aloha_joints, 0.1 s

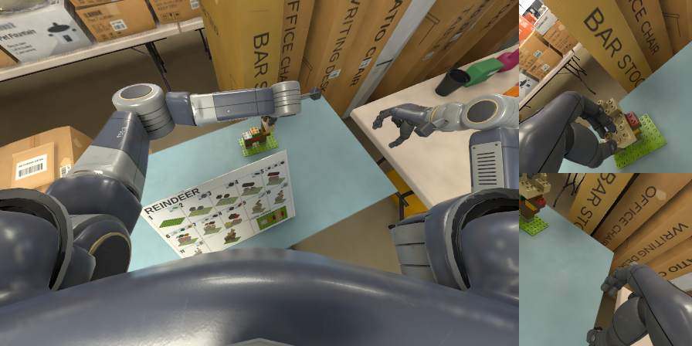R joints 90 56 -73 99 71 -75 -22, 443 -399 1018, 0 0 -100, 94 34 0, 61, tips 15 8 124, 24 85 126, 6 84 125, -10 40 66, -21 39 59. L joints 1 73 -90 78 35 -92 97, 530 -34 983, 1 2 -100, -94 -34 -2, 7, tips 15 -33 124, 24 -55 125, 6 -55 125, -10 -43 56, -22 -42 51. Torso joints 669. Base. Head 0 66. Camera 93 -2 1507, 40 0 -91, 0 -100 0
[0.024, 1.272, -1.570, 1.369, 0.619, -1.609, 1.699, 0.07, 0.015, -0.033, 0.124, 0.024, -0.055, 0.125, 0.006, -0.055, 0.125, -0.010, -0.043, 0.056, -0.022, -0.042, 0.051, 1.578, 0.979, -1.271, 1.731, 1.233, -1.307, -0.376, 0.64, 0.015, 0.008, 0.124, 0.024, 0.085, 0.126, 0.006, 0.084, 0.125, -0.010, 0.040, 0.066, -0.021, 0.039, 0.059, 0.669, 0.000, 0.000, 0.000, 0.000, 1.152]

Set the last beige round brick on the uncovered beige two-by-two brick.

[0.015, 1.261, -1.586, 1.364, 0.596, -1.610, 1.713, 0.00, 0.017, -0.044, 0.121, 0.023, -0.048, 0.123, 0.006, -0.051, 0.123, -0.010, -0.043, 0.056, -0.021, -0.041, 0.051, 1.578, 0.979, -1.271, 1.731, 1.233, -1.307, -0.376, 0.64, 0.015, 0.009, 0.124, 0.024, 0.085, 0.126, 0.006, 0.084, 0.125, -0.010, 0.040, 0.066, -0.021, 0.039, 0.060, 0.669, 0.000, 0.000, 0.000, 0.000, 1.151]
